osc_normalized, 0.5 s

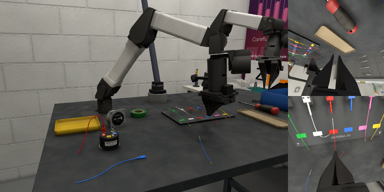R 375 -16 41, 2 13 -99, 1 99 13, 0. L 398 269 115, 21 -47 -86, 92 38 1, 13. Camera 859 -524 252, -87 45 -22, 46 89 0

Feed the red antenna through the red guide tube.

[0.000, 0.000, 0.000, 0.000, 0.000, 0.000, 1.00, 0.000, 0.000, 0.000, 0.000, 0.000, 0.000, 0.65]
